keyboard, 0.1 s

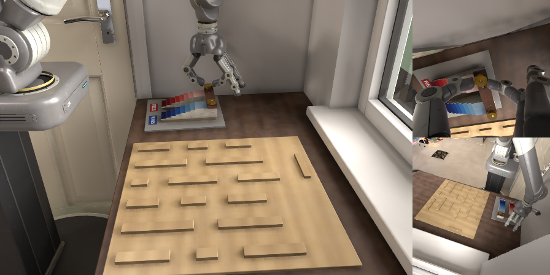R -3 475 1163, 0 100 3, 97 1 -23, 24, tips 0 -25 158, 30 104 173, 0 22 160, -30 100 174. Camera 548, -1 50 87, 100 2 0

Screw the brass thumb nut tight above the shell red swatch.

> a1 w1 q12 z2 index 0 1 0 ring 0 5 -3
